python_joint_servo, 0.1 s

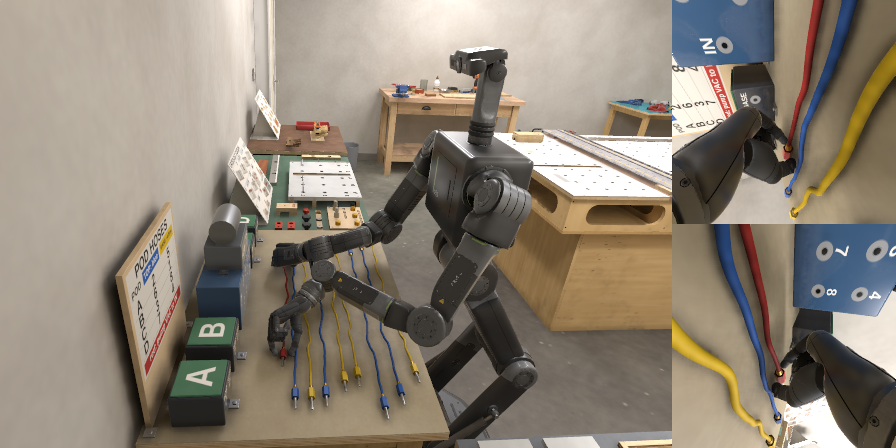R joints 25 7 -42 84 -38 -87 16, 509 -195 11, 6 -78 -63, 100 7 0, 13, tips 14 27 125, 15 68 126, 6 43 74, -10 40 66, -21 39 59. L joints 23 12 -40 87 -36 -87 16, 503 231 11, 4 78 -63, -100 4 -1, 13, tips 14 -27 124, 15 -67 125, 7 -44 74, -10 -40 66, -21 -39 60. Torso joints 385. Base. Camera 483 1093 784, -10 -90 -43, -99 9 5
right.servo_j([0.431, 0.130, -0.733, 1.457, -0.656, -1.518, 0.273])
right.gripper.move(0.013)
right.move_thumb(0.014, 0.027, 0.125)
right.move_index(0.015, 0.068, 0.126)
right.move_middle(0.006, 0.043, 0.074)
right.move_ring(-0.010, 0.040, 0.066)
right.move_little(-0.021, 0.039, 0.059)
left.servo_j([0.406, 0.206, -0.706, 1.516, -0.620, -1.518, 0.278])
left.gripper.move(0.013)
left.move_thumb(0.014, -0.027, 0.124)
left.move_index(0.015, -0.067, 0.125)
left.move_middle(0.007, -0.044, 0.074)
left.move_ring(-0.010, -0.040, 0.066)
left.move_little(-0.021, -0.039, 0.060)
torso.move(0.385)
base.move(0.000, 0.000, 0.000)

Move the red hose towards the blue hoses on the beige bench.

right.servo_j([0.429, 0.130, -0.733, 1.455, -0.652, -1.514, 0.273])
right.move_thumb(0.016, 0.027, 0.125)
right.move_index(0.015, 0.067, 0.126)
right.move_ring(-0.010, 0.040, 0.065)
right.move_little(-0.022, 0.039, 0.059)
left.servo_j([0.405, 0.207, -0.705, 1.515, -0.615, -1.516, 0.278])
left.gripper.move(0.014)
left.move_thumb(0.016, -0.026, 0.125)
left.move_middle(0.007, -0.044, 0.073)
